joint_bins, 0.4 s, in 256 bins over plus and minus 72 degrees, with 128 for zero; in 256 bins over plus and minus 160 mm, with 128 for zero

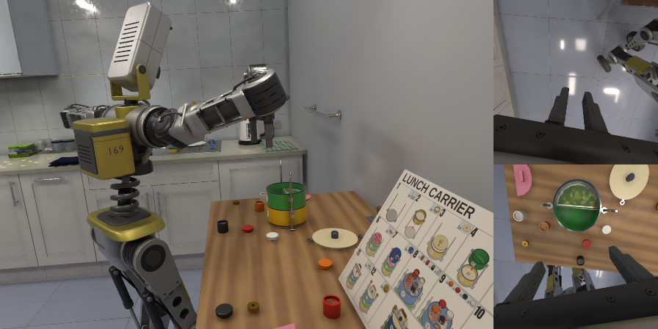R joints 145 71 -123 124 -65 98 -109, 320 -291 283, 0 0 -100, -36 -93 0, 102. L joints 84 98 -76 138 97 -95 -10, 261 349 183, 0 0 -100, -77 -64 0, 23. Torso joints 454. Base. Camera -485 -1056 481, 67 70 -24, 71 -70 -6

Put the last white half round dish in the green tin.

120 132 123 105 115 128 163 194 128 128 128 128 128 128 128 54 128 128 128 128
